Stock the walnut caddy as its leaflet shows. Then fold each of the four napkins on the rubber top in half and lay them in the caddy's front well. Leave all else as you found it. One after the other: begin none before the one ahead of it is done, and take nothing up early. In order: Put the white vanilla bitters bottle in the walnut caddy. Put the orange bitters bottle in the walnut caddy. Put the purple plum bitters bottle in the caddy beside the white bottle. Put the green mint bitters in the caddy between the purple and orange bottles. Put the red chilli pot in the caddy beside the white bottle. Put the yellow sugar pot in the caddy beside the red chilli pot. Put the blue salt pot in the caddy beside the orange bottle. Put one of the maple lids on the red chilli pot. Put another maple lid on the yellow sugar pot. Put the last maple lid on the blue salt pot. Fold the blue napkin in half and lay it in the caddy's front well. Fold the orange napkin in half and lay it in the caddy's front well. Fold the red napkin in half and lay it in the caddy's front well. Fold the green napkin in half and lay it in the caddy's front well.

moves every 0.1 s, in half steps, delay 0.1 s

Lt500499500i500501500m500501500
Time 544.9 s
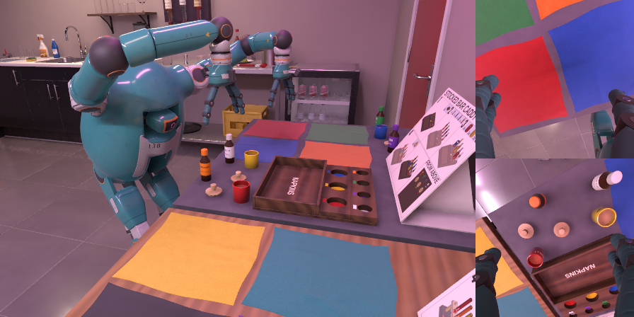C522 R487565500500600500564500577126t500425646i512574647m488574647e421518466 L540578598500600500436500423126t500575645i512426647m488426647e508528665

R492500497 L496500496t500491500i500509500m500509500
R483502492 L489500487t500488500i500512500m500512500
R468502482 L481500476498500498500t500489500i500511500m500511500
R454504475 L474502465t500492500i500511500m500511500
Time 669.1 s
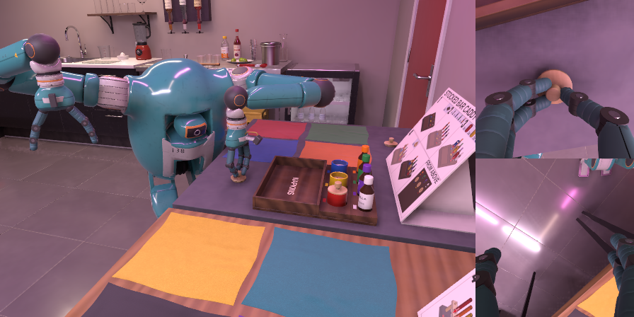C522 R381572466501600500592499538126t500425646i512574647m488574647e321533506 L495611499500600500445500416008t500514645i512488647m488489646e564556529

L502438500
L512438497
L527450493500498500500
L548470487e521478532
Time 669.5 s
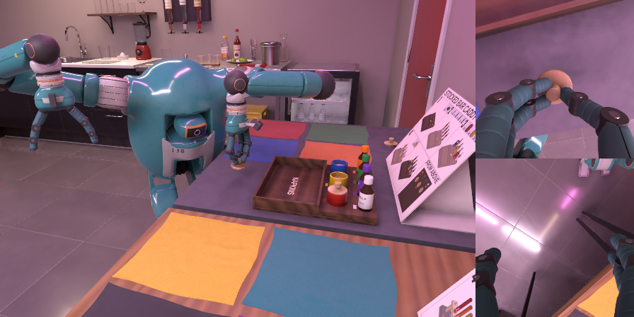C522 R381572466501600500593499538126t500425646i512574647m488574647e321533506 L496599499500600500445500416008t500514645i512488647m488489646e564550529

L564484483502498500500e526484541
L572492482502496500500
L575496480
L575498480498498498500
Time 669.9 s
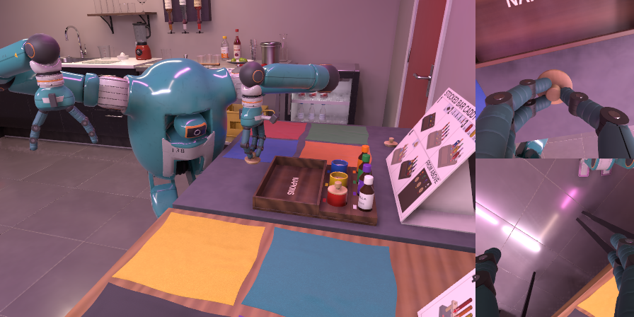C522 R381572466501600500592499538126t500425646i512574647m488574647e321532506 L509595495500600501447500415008t500514645i512488647m488489646e570547537

L575498480498496498500
L575498480500496500500
L575498480i500508497
L575496480500498500500
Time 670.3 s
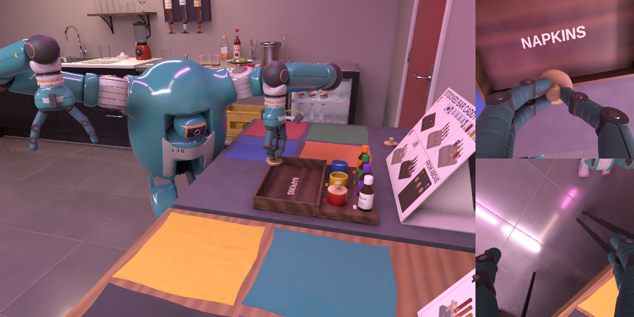C522 R381572466501600500592499538126t500425646i512574647m488574647e321533506 L525594490500600500449500414008t500514645i512488647m488489646e574547546

L575496480500496498500
L575496478
L575498478498498500500
L571498480498496500500
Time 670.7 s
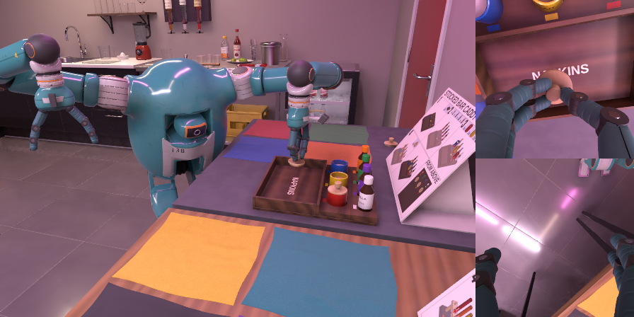C522 R381572466501600500593499538126t500425646i512574647m488574647e321533506 L541593485500600501451501413008t500514645i512488647m488489646e576547550

L566496483
L552498488
L535498490500498498500
L517500494
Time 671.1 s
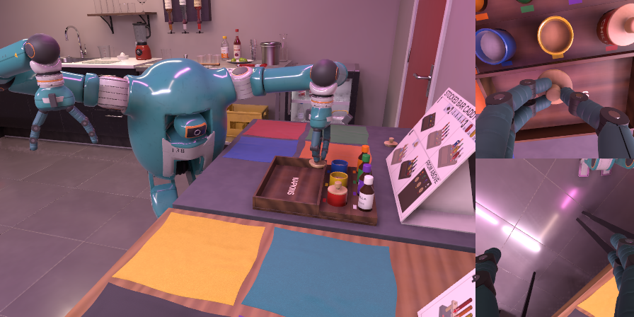C522 R381572466501600500593499538126t500425646i512574647m488574647e321533506 L555593481500600500453500412008t500514645i512488647m488489646e577547552

L504500498
hold
hold
L509500495
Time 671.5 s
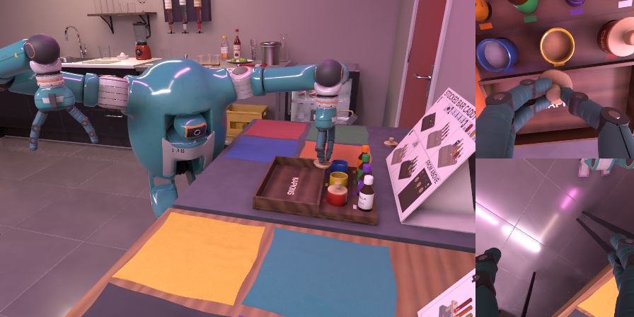C522 R381572466501600500592499538126t500425646i512574647m488574647e321533506 L557593480500600500453500412008t500514645i512488647m488489646e577547552

L517500490
L528502485
L536504482
L539506478
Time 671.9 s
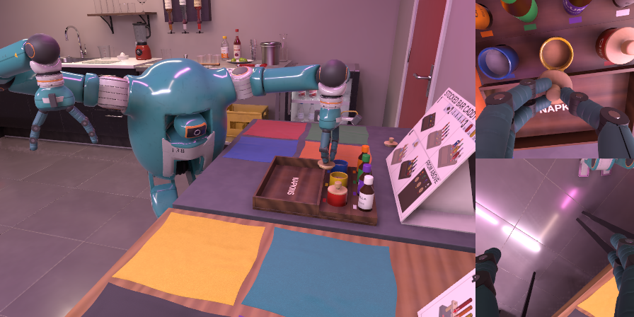C522 R381572466501600500592499538126t500425646i512574647m488574647e321532506 L561593478500600500453500412008t500514645i512488647m488489646e576547551

L536506480
L523510488
L509514495
L500512498
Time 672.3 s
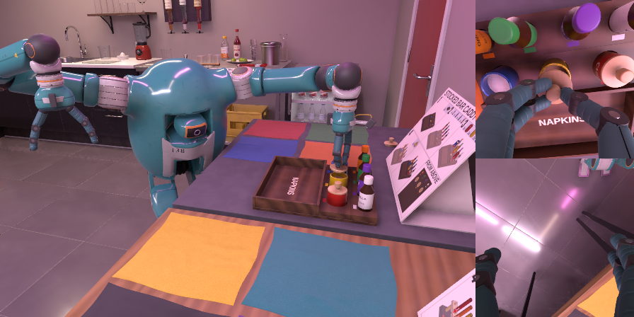C522 R381572466501600500592499538126t500425646i512574647m488574647e321532506 L568595475500600500453501412008t500514645i512488647m488489646e575548548

hold
hold
hold
L500502500
L500506500i500509496m500502499
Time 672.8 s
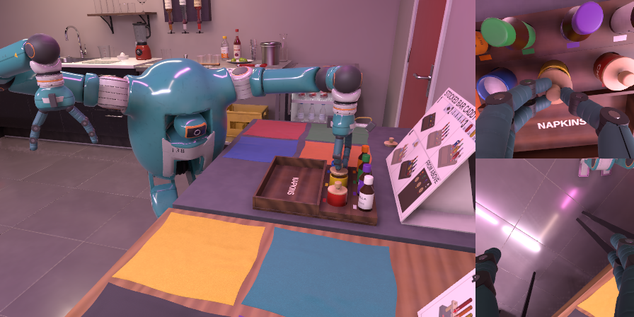C522 R381572466501600500592499538126t500425646i512574647m488574647e321533506 L568596474501600500453500412008t500514645i512488647m488489646e575549548

L500510500
L500510500
L500510500
L500510500
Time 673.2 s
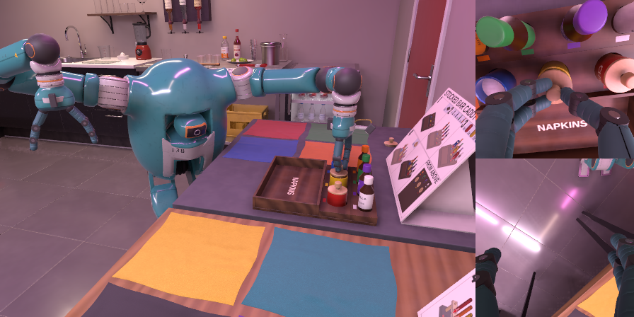C522 R381572466501600500592499538126t500425646i512574647m488574647e321533506 L568598474501600500453501412008t500514645i512489647m488489646e575550548

L500510500
L500510500
L500510500
L500500500
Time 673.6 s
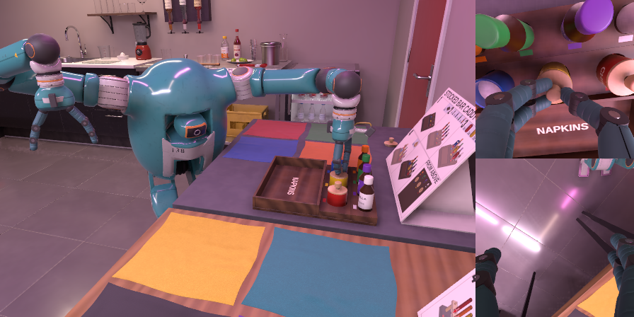C522 R381572466501600500592499538126t500425646i512574647m488574647e321532506 L568600474501600500453500412008t500514645i512489646m488489646e576550548

Lt500493498m500502500
hold
hold
Lt500493497m500503499
hold
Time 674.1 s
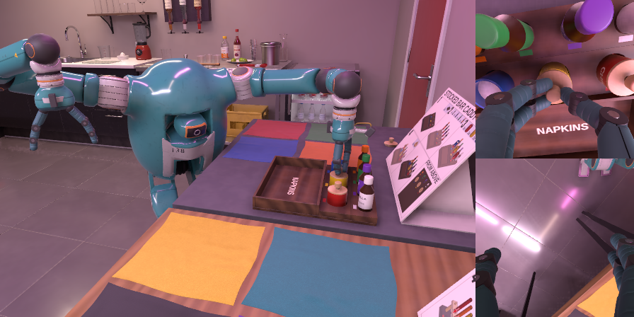C522 R381572466501600500592499538126t500425646i512574647m488574647e321533506 L568600474501600500453500412010t500515646i512488647m488488646e576550548

hold
Lt500497499i500504499m500501500
Lt500501500i500499500m500499500
Lt500502500i500498500m500498500
Lt500503500i500497500m500497500
Lt500504500i500496500m500496500
Lt500508500i500490500m500491500
Lt500510500i500488500m500488500
hold
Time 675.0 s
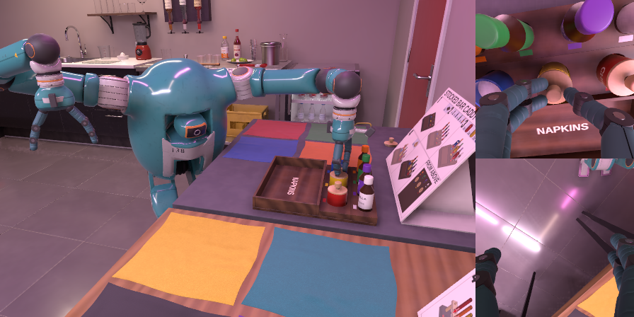C522 R381572466501600500592499538126t500425646i512574647m488574647e321533506 L568600474501600500453500412022t500521646i512482647m488482646e576550548

hold
hold
hold
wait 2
L500484500t500503500i500497500m500497500
